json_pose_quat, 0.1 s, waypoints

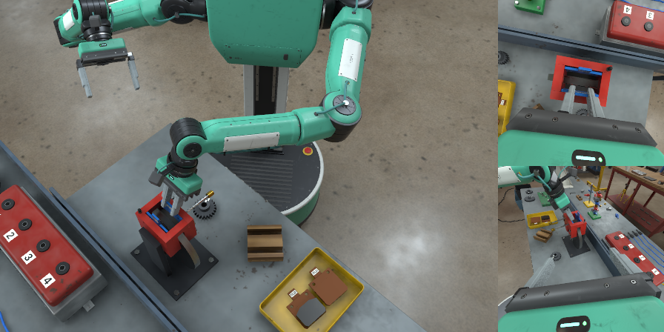R 440 -358 376, 77 36 -53, 53 -82 22, 110. L 695 -174 253, 32 -26 -91, -61 -79 1, 24. Base. Camera 1219 79 1228, -56 -7 -83, -11 99 0
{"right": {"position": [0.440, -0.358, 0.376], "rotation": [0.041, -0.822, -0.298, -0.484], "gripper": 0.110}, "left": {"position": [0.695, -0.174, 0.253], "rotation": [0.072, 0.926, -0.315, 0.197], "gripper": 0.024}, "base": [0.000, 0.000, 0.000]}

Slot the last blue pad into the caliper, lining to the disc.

{"right": {"position": [0.441, -0.358, 0.375]}, "left": {"position": [0.694, -0.175, 0.249], "rotation": [0.075, 0.926, -0.315, 0.192], "gripper": 0.001}}
